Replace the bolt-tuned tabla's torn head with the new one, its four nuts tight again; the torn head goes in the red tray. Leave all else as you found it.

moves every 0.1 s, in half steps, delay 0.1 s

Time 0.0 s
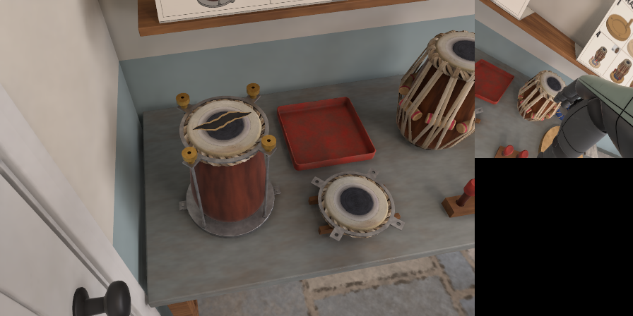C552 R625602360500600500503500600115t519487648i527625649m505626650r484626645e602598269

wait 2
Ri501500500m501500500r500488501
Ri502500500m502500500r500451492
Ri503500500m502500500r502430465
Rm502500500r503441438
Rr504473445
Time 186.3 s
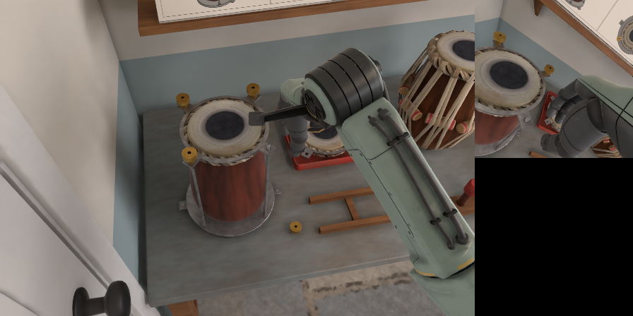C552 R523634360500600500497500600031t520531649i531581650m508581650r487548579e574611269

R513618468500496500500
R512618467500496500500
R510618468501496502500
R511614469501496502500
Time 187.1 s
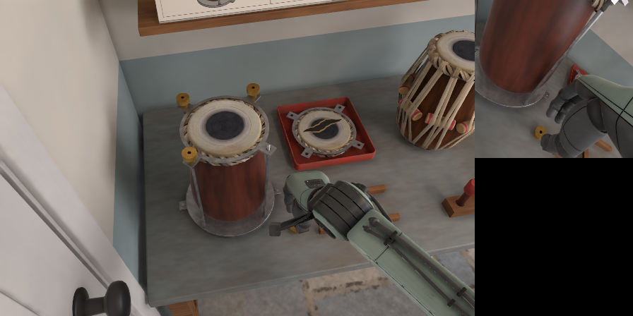C552 R528681347501600499490501599031t520531649i531581650m508581650r487548579e588611252

R503510496
hold
hold
R497508508
R494518514
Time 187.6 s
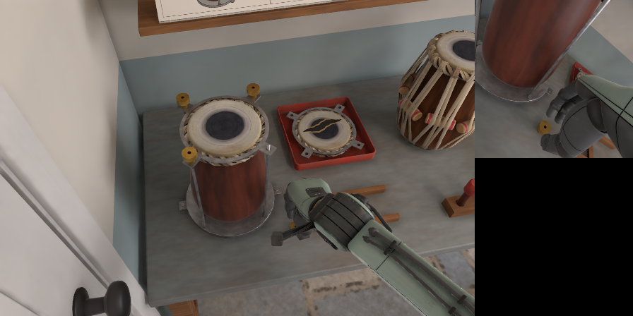C552 R528684346500600500489500599031t520531649i531581650m508581650r487548579e589611251

R496524509
R499526503
R500522500
R500518500
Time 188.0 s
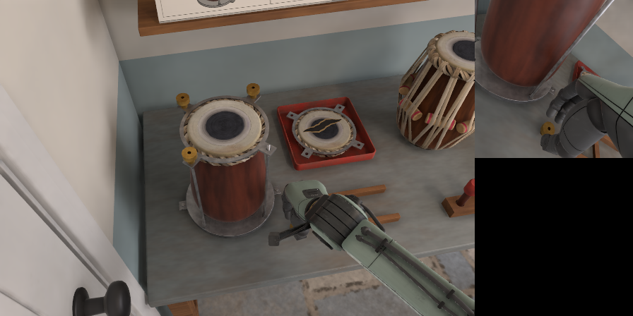C552 R527689348500600500489500599031t520531649i531581650m508581650r487548579e587611253

R500510500
hold
hold
Rt500501500i500499500m500498500
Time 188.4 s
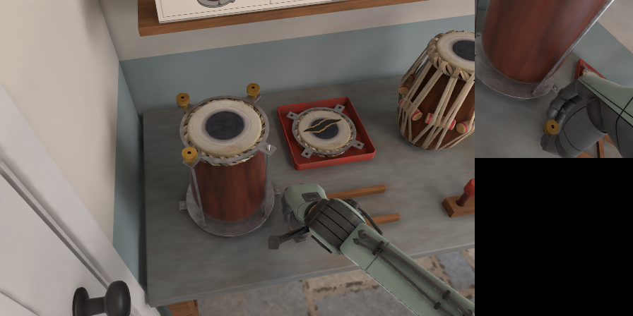C552 R527692348500600500489500599031t520531649i531581650m508581650r487548579e586611253

Rt500504500i500496500m500495500
Rm500495500
Rt500504500i500496500m500495500
Rt500504500i500496500m500495500
Rt500499500i500496500m500495500
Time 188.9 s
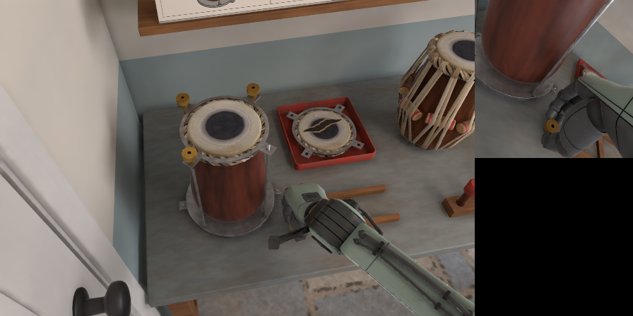C552 R527692348500600500489500599023t520535649i531577650m508576650r487548579e586611253

Ri500496501m500500499
Ri499496500m500501499
Ri499494500
Rt500506499i499497499m500497500
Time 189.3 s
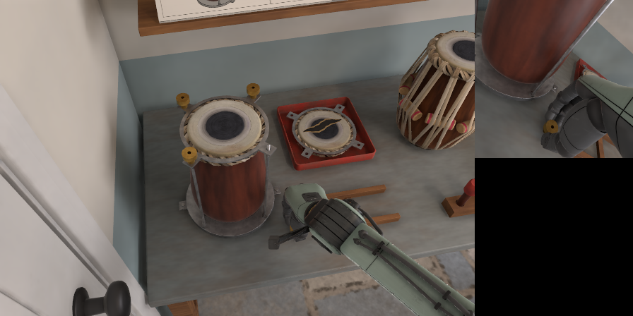C552 R527692348500600500489500599022t520533649i531573651m508574650r487548579e586611253

Rt501513497i499496498m500494498r500501497
Rt502519495i499494497m500492497r500500496
Rt501515496
R500492500t501513497r500500497
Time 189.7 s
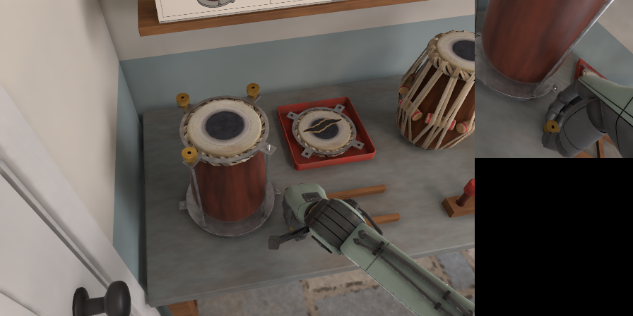C552 R527692348500600500489500599018t520535648i531572650m508573649r487549577e586611253

R500482500m499494498r500500497
R500472500r500500497
R500462500498498501500r500501497
R502448504498494501500r500501497
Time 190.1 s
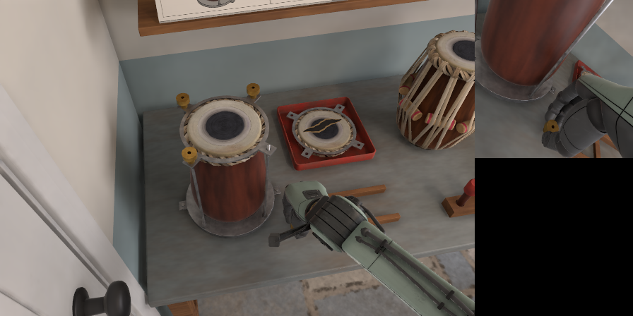C552 R527688348500600500489500599018t520535649i531572650m508573650r487549573e587611253

R504438507500488500500
R505432509500474500500t501514496r500501497
R506430511500464500500t502516496i499492498m500493497
R506426512500460500500t502518495i498491497m500492496r500501498
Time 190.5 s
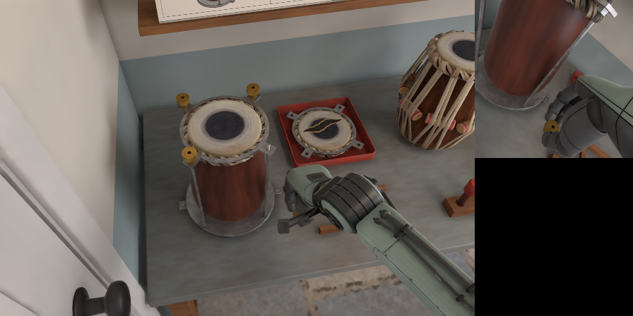C552 R528677349500600500482500598018t520535649i531572650m508573650r487550570e588611250

R507422514499458498500m500491496r500501499
R507416517499456498500
R507410517500452500500
R507400519498446501500
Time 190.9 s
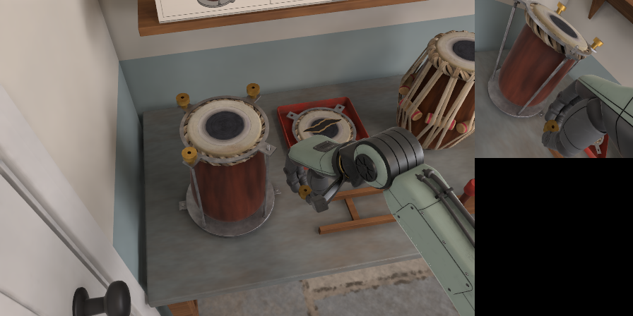C552 R529657352500600500448500586017t520536648i531572650m508573649r487551568e585611252

R508392520498442501500
R504398521497440499500
R498410517497440499500
R487418514497440499500
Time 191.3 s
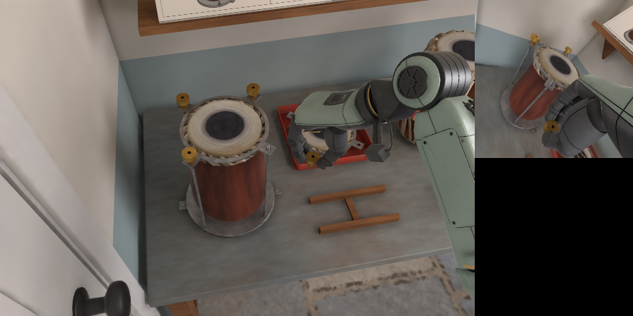C552 R531635356500600501417499556017t520536649i531571650m508573649r487551568e580611267

R469428509497442499500
R437444504497444499500
R416464499497446499500
R421486496497456499500
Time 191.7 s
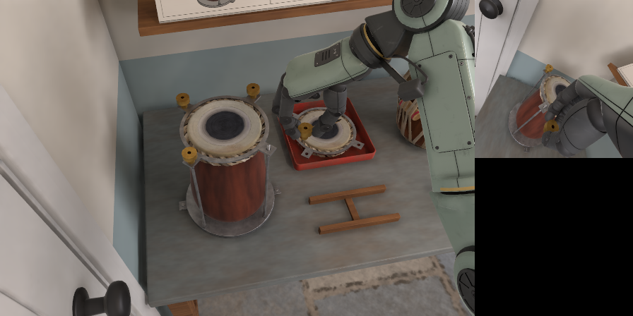C552 R523619358500600501401500514017t520536649i531571650m508573649r487551568e574607288

R442504496497470499500
R469518496498486501500
R490520498
R499514498t501517495m500492497
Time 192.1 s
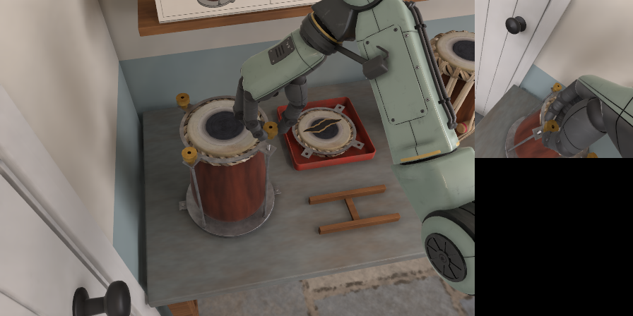C552 R510619357501600500401501489017t520536649i531571650m508573649r487551568e567604296

Rt501515496i499493498m500493498
Rt501512497i499494498m500494498
hold
R500500500
